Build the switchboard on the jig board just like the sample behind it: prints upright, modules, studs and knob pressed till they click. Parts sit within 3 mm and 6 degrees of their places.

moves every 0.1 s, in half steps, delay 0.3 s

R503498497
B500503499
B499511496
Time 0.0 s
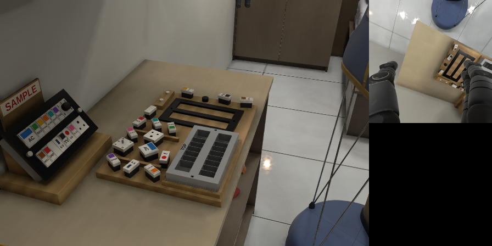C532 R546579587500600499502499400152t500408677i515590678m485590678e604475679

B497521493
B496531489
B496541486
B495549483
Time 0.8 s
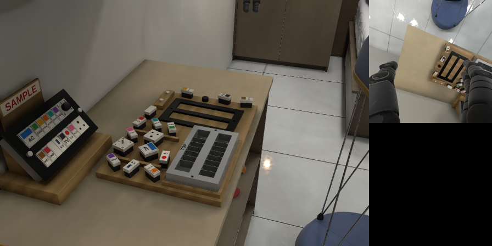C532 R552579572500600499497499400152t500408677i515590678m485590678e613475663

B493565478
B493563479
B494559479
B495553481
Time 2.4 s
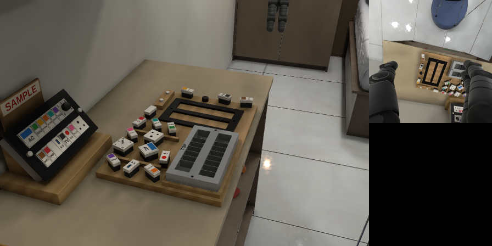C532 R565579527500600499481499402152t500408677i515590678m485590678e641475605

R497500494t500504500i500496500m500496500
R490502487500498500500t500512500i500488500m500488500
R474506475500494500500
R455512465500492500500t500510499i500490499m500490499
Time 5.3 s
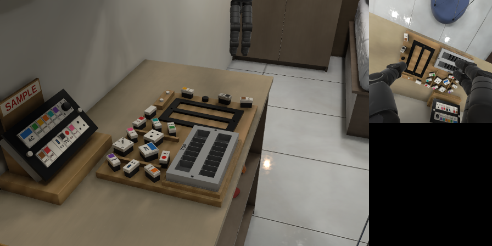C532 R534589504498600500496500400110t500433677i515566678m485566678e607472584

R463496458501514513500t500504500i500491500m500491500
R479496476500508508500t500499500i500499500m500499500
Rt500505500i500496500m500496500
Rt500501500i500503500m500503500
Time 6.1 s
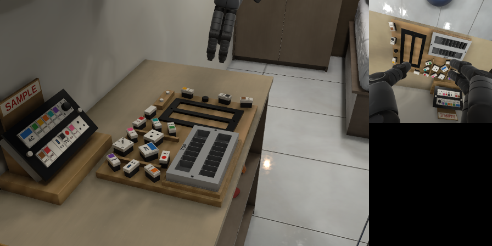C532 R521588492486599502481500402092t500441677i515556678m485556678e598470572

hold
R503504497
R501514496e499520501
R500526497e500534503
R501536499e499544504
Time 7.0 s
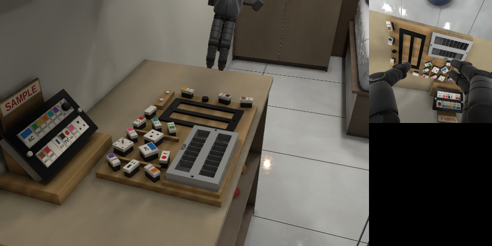C532 R521595491486599502481499402094t500441677i515557678m485557678e597476572

R503538497e499544504
R501534496e500542503
R500536497e500544503
R501540499e499548504
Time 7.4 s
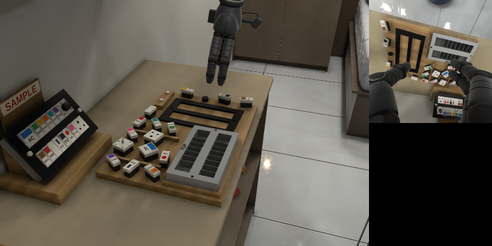C532 R521605491486599502481499402094t500441677i515557678m485557678e597486572

R501540499e499546504
R501536499e500544503
R501536496e500544503
R501540496e497546503
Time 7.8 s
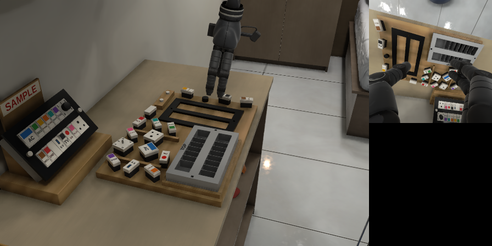C532 R521614491486599502481499402094t500441677i515557678m485557678e597495572

R503538497e499544504
R501536499e499544504
R501530499e503540503
R501520499e504532501
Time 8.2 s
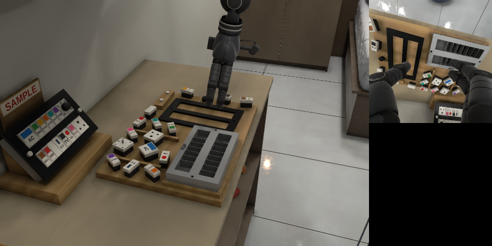C532 R521624491486599502481499402094t500441677i515557678m485557678e597504572

R503508497e501518501
hold
hold
hold
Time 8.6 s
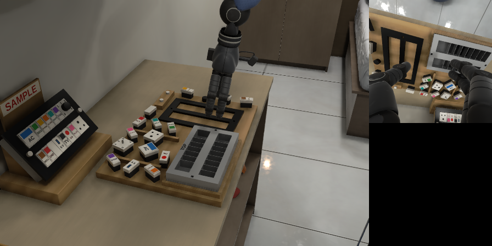C532 R521631491486599502481499402094t500441677i515557678m485557678e598513572

hold
R494510494500502500500t500503500i500497500m500497500
R485524490500508500500t500511500i500489500m500489500
R461548482499520499500t500512500i500488500m500488500
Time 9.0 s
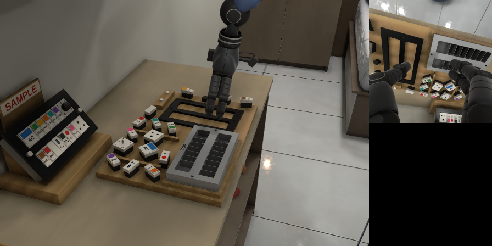C532 R521631491486599502481500402094t500441677i515557678m485557678e598512572

R437566472496530499500t500510500i500488500m500488500
R417558463496538496500t500511500i500488500m500488500e420548452
R405534459494544494500t500507500i500494500m500494500e426540438
R402512456494548494500t500510498i500493499m500493499e430538434
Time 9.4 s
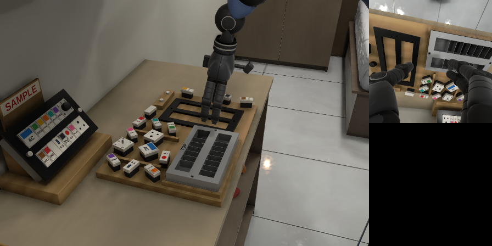C532 R517637489487599502474499403077t500449677i515549678m485549678e591516569

R402500459496548496500t500503500i500497500m500497500e435538430
R402496459496546496500t500509498i500493499m500493499e438538424
R405498459497544494500t500521495i500483497m500483497e441540421
R419498465499538496500t500504500i500497500m500497500
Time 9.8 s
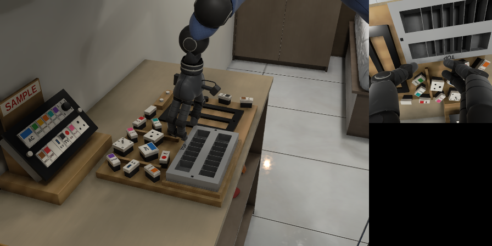C532 R494646480494600502440498420055t500461676i515538678m485538678e571527552

R440500475500528497500t500494502i500503501m500503501
R466504485499516499500
R487510493499506501500
R497512497500502503500
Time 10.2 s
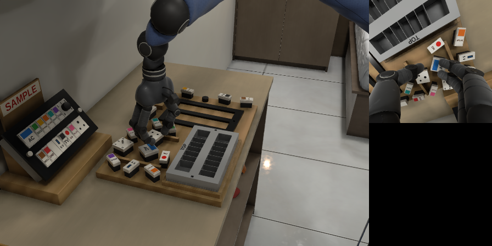C532 R475646472500600501419500442033t500473674i515529677m485529677e560534536

R501510499
R503504497
hold
hold
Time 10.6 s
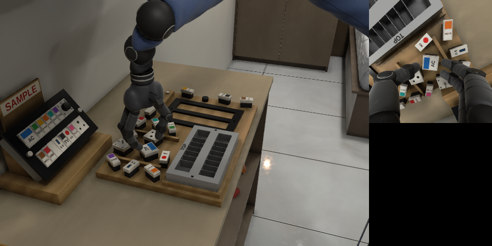C532 R471648471500600500416500446049t500463677i515535678m485535678e559537535

hold
hold
R500504503
R500510508
R501522507500502500500
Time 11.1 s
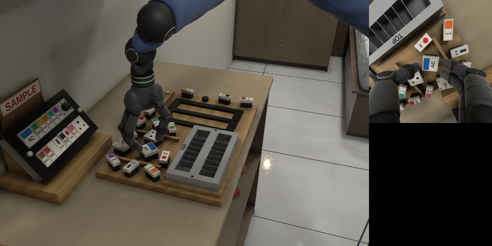C532 R471649471500600500416500446049t500463677i515535678m485535678e559537535

R501530501t500505500i500496500m500496500
R501526499e490516496
R501518499t500505500i500496500m500496500
Rt500501500i500502500m500496500
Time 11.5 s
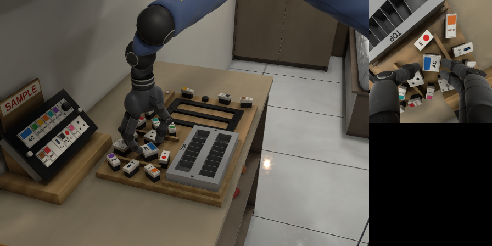C532 R471654473500600500415500447048t500464677i515534678m485534678e557540537

Rt500503499i500499500m500499500
Rt500506498i500496499m500497499
Rt500509498i500493499m500495499
Rt500508498m500494499
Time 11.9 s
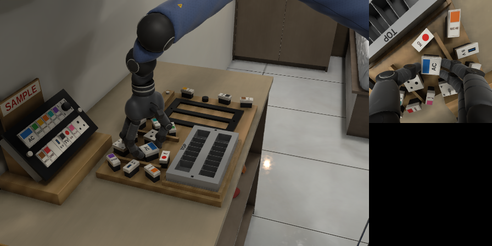C532 R471657473500600500415500447043t500467677i515533678m485532678e557541537

hold
Rm500493499
R501486499
R503472497500496500500
R509446492500484500500
R516428485500466500500
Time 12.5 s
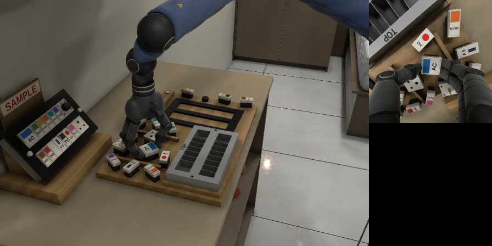C532 R471656473500600500415500447041t500469676i515532678m485531678e557540537

R527440474500440500500e522448473
R536466465501420499500e522452471
R539486462501408499500e517460472
R540496464500404500500e517464475
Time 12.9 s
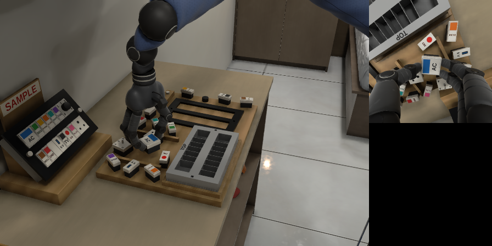C532 R473646472500600500423499436041t500469676i515532678m485531678e560534536

R542498460499402499500e520464475
R543498461499400499500e519466471
R543496461500402500500e520464469
R543496461500402500500e520466469
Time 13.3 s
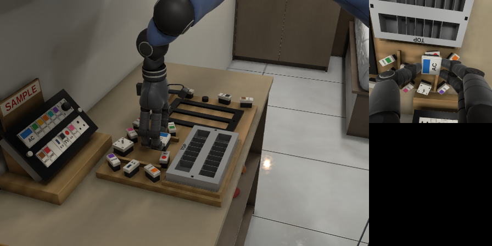C532 R482643463500600500490500401041t500469676i515532678m485531678e567521529

R542496460499402499500e520468466
R539498462499404499500e518472469
R535498467499418499500e504492490
R529498475500438500500e499502499
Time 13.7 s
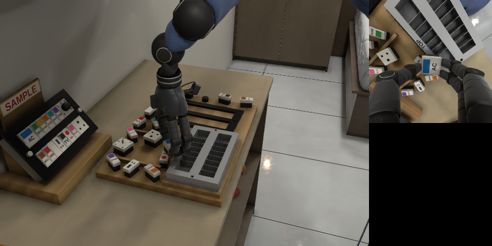C532 R490642455500600500553501415041t500469676i515532678m485531678e571514523

R516502485500462500500e499502496
R509504492499484499500e496504496
R504506496499496499500
R501506499
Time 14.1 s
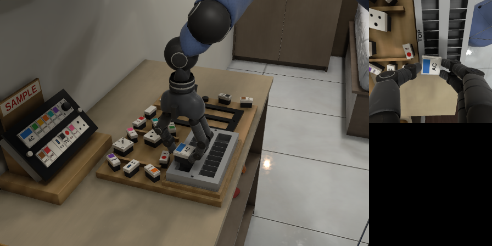C532 R497643448500600500594500466041t500469676i515532678m485531678e574510519

hold
hold
hold
hold
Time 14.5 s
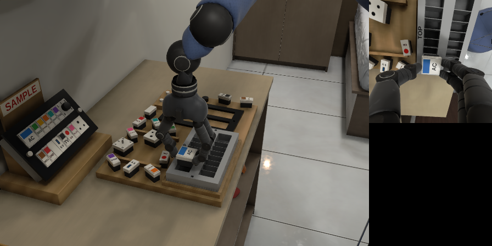C532 R498644448500600500595499470041t500469676i515532678m485531678e574511519

hold
R501498496t500511497i500491498m500491497
R500498494t500513497i500489498m500489497
R496498493i500489497m500488497
R494498491499502501500t500514496m500489497
R496504493
R499512496
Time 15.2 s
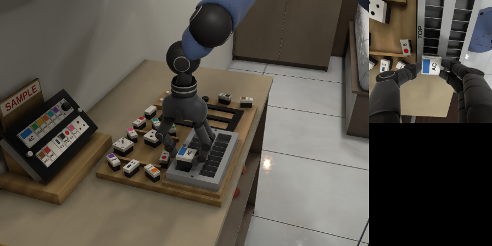C532 R498644447500600500595499469040t500469676i515532678m485531678e573511519

R500516497
R501516499
R503514497
R503512497
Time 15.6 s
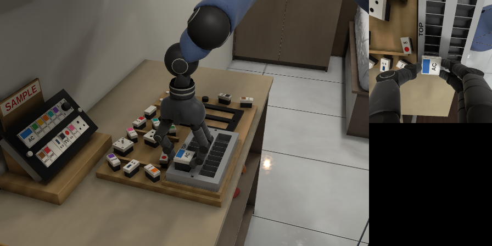C532 R497646446500600499595500468040t500469676i515531678m485531678e572512519

R501506499
R501502499
hold
hold
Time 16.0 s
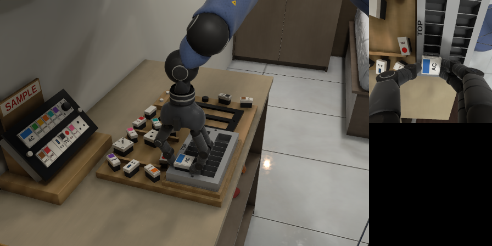C532 R497650446500600499595500468040t500469676i515531678m485531678e570514519

R500500497t500510497i500492498m500492498
R500496497t500503499i500497499m500497499
R501490499t500499500i500501500m500501500
R503480497t500498500i500502500m500502500
R509474497t500498500i500503500m500503500
R516474496i500502500m500502500
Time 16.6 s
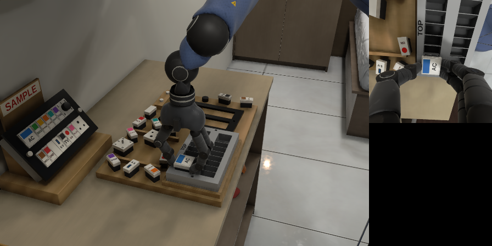C532 R496649446500600499595500468041t500468676i515532678m485531678e571514519

R528482495t500499500
R541492494501500499500t500498500i500499500e511488503
R541498494i500499500
R530500493
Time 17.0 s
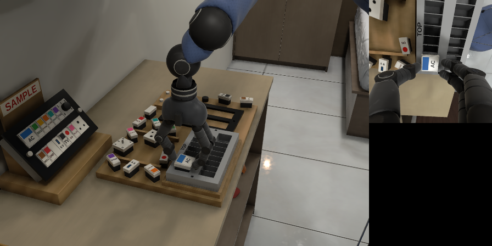C532 R499645446500600499595500468046t500466676i515535678m485534678e573511520

R516504496
R506506497
R501512499
R500518497501500501500
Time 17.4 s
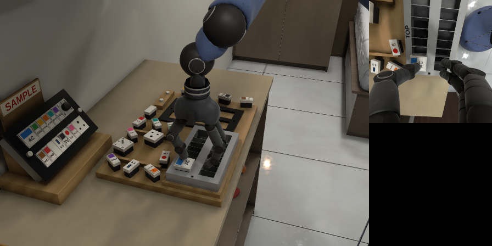C532 R506645445500600499595500469047t500464676i515534678m485534678e575509521

R500526497
R501534499i500501500
R500536500t500497502
R501538499
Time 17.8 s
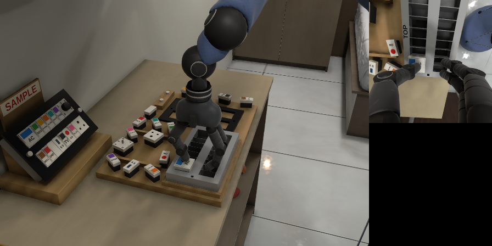C532 R506647445499600500595501468046t500465676i515534678m485534678e574510521

Rt500494504
R506532497t500493505
R506520497t500491505
R509508497t500491505
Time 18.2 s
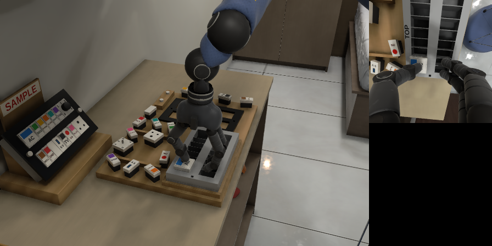C532 R505648446495600501595505468043t500469673i515535678m485534678e574510520

R507506496t500490505
R506504497t500491504e493508501
Rt500491503e492506500
hold
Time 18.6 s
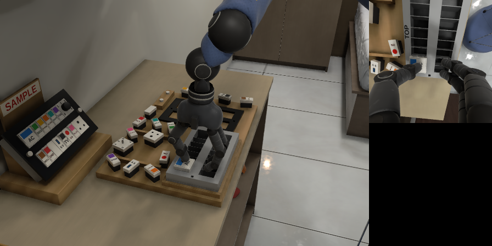C532 R506647445496600501595504468045t500467676i515535678m485534678e574510521

hold
Rt500492501
R500508500
R500502500
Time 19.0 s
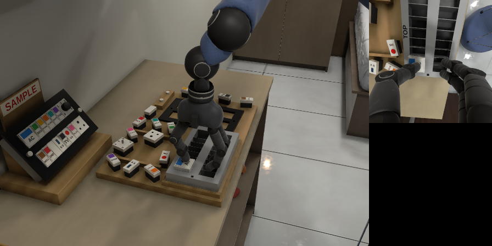C532 R506646445498600500595502468048t500464678i515535678m485534678e575509520

R500498500t500492501
hold
R501506499t500496500
R500516497t500498499
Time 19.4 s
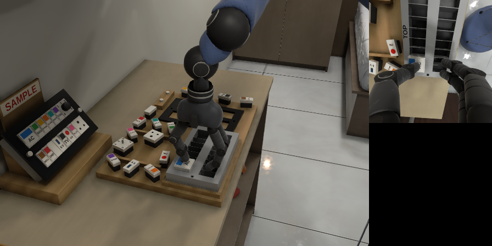C532 R506646445499600500595501468050t500462678i515535678m485534678e575509521

R499528499t500499499
R499536499t500499500
R501542499t500499501
R501542499
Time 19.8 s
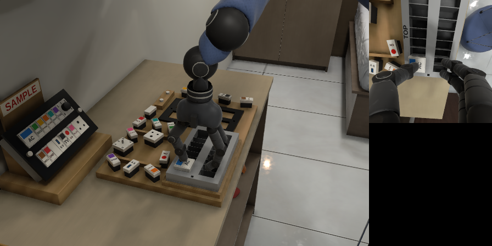C532 R506647445497600500595502468051t500461676i515535678m485534678e574510521

Rt500498503
R506532497t500497504
R509524497t500497505
R509514497t500497505
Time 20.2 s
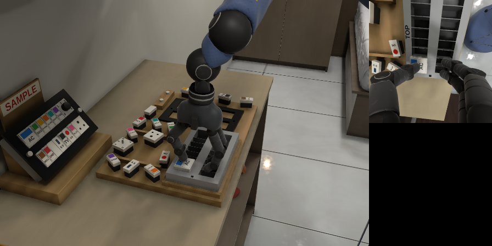C532 R505648446494600501594506468048t500464674i515535678m485534678e574510520

R509506497
R507506496
R506508497
Rt500500501
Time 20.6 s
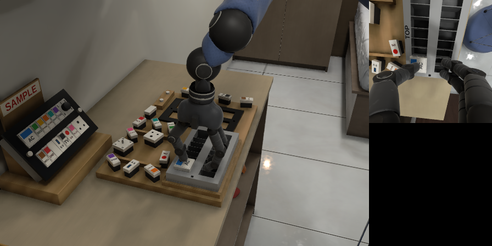C532 R506647445496600501595504468050t500462678i515535678m485534678e575510521

Rt500501500
R503510497t500502500
hold
R503508497t500503499
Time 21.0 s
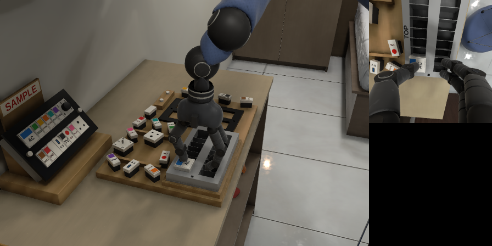C532 R506646445497600501595503468051t500461679i515535678m485534678e574510521

R504502499t500503499e496506499
R506498497t500504499e497504497
R503498497e494506500
R501504499e492508500
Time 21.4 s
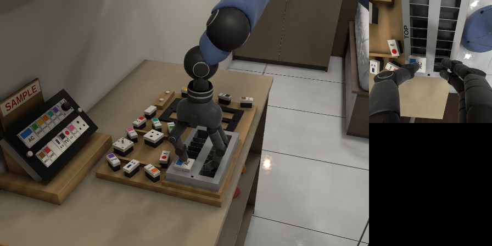C532 R506646445498600500595502468050t500462678i515535678m485534678e575510521

R501516499t500500499
R501530499
R500540500t500498500
R500546500
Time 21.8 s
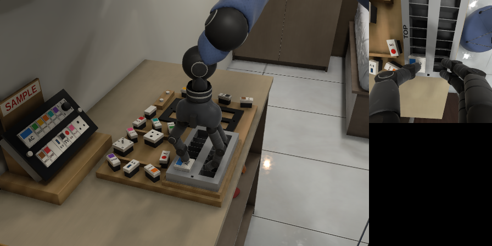C532 R506647445499600500595501468046t500465676i515535678m485534678e574510521

R501548499t500496503
R504544499t500494505
R509534497t500492506
R510524496t500490507
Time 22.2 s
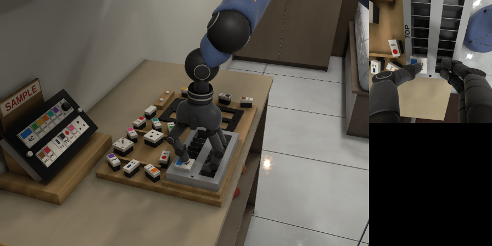C532 R505648446495600501595505468043t500469672i515535678m485534678e574510520

R510514496t500490506
R509506497t500490506
R506506497t500490504
R504506499
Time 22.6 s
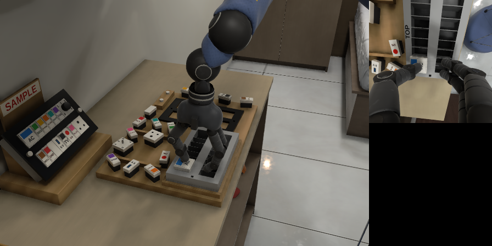C532 R505647445495600501595505468045t500467676i515535678m485534678e574510520

hold
Rt500492502
Rt500492501
hold
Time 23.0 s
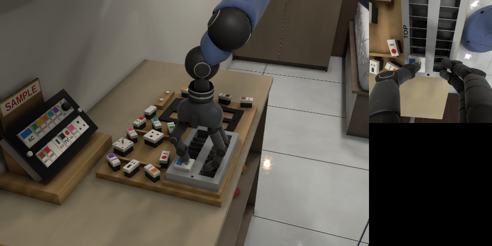C532 R506646445498600500595502468048t500464678i515535678m485534678e574510521

R501508499
R500500500t500493501
R499490499t500491500i500502500m500502500e501498496
R497480500
R496474501t500501499
R484480504t500506498
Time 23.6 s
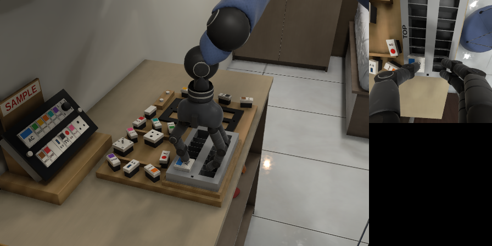C532 R506646445499600500595501468053t500459679i515535678m485534678e575509521

R472488508
R466492508501498499500t500504499
R469492508500498500500
R480494505
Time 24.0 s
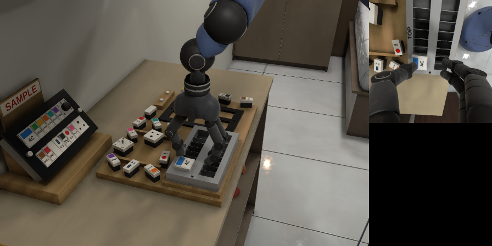C532 R503642446500600500595500468055t500459677i515537678m485536678e576508521

R489494503
hold
hold
hold
